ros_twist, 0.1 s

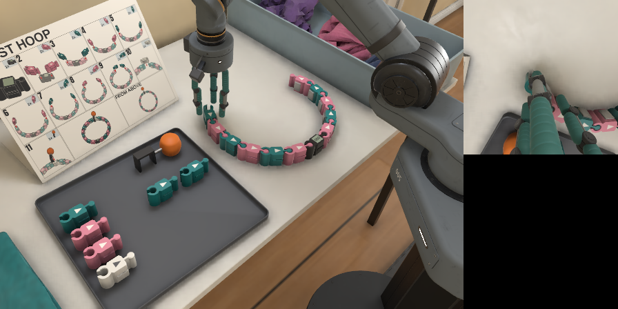R 496 -370 57, 0 0 -100, -93 -37 0, 50. Base. Camera 493 463 766, -4 -68 -73, -100 3 3

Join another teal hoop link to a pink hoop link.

twist: {linear: {x: 0.065, y: 0.149, z: 0.111}, angular: {x: 0.00, y: 0.06, z: -0.19}}
gripper: {position: 0.047}
cmd_vel: {linear: {x: 0.000, y: 0.000}, angular: {z: 0.00}}
